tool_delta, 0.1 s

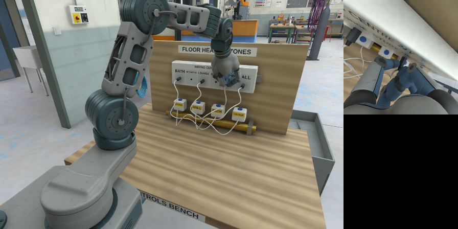R 235 274 827, 31 87 39, 79 0 -62, 4, tips 0 -17 158, -23 0 96, 0 6 150, 16 0 127. Base. Camera 516, -1 45 89, 100 3 0

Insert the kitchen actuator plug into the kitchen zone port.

R499501499500500500496t500490497i499500502m500487491r502500498 B500500499
